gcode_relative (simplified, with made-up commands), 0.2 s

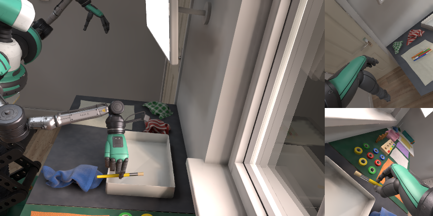R 607 -455 117, 1 1 -100, 18 -98 -1, 1, tips 15 35 124, 16 58 125, 7 45 63, -10 42 56, -22 42 51. L 393 433 380, 0 0 -100, -100 0 0, 96, tips 15 12 123, 21 -106 124, 4 -106 125, -13 -107 122, -28 -104 102. Base. Camera 620 -1323 808, 10 89 -44, 99 -5 13

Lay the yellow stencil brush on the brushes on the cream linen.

T1 G91 G1 X-4.2 Y21.8 Z1.8 A0.8 B0.2 C3.3 S0.0
